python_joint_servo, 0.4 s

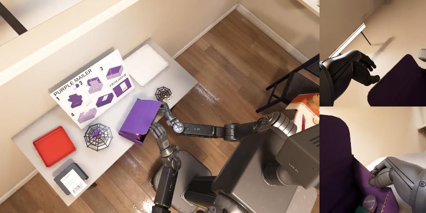R joints 3 7 -36 79 -80 -49 169, 543 -100 114, 88 34 -33, 41 -90 17, 0, tips 13 32 105, 18 44 106, 4 41 103, -10 39 101, -23 41 92. L joints 13 35 -67 111 -98 -54 102, 447 38 266, 95 -18 -24, -19 28 -94, 20, tips 12 -23 104, 18 -56 105, 3 -56 105, -10 -56 102, -24 -57 92. Torso joints 878. Base. Camera 383 293 1194, 11 -35 -93, -76 -64 15
right.servo_j([0.059, 0.120, -0.624, 1.380, -1.404, -0.855, 2.942])
right.gripper.move(0.000)
right.move_thumb(0.013, 0.032, 0.105)
right.move_index(0.018, 0.044, 0.106)
right.move_middle(0.004, 0.041, 0.103)
right.move_ring(-0.010, 0.039, 0.101)
right.move_little(-0.023, 0.041, 0.092)
left.servo_j([0.220, 0.616, -1.175, 1.946, -1.712, -0.947, 1.772])
left.gripper.move(0.020)
left.move_thumb(0.012, -0.023, 0.104)
left.move_index(0.018, -0.056, 0.105)
left.move_middle(0.003, -0.056, 0.105)
left.move_ring(-0.010, -0.056, 0.102)
left.move_little(-0.024, -0.057, 0.092)
torso.move(0.878)
base.move(0.000, 0.000, 0.000)

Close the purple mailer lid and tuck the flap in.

right.servo_j([0.061, 0.120, -0.624, 1.373, -1.405, -0.854, 2.949])
right.move_thumb(0.007, 0.050, 0.097)
right.move_index(0.017, 0.033, 0.100)
right.move_middle(0.004, 0.037, 0.101)
right.move_little(-0.022, 0.040, 0.091)
left.servo_j([0.155, 0.548, -1.112, 2.041, -1.443, -0.997, 1.528])
left.gripper.move(0.032)
left.move_thumb(0.012, -0.017, 0.104)
left.move_index(0.018, -0.062, 0.105)
left.move_middle(0.003, -0.062, 0.105)
left.move_ring(-0.010, -0.062, 0.102)
left.move_little(-0.024, -0.064, 0.092)
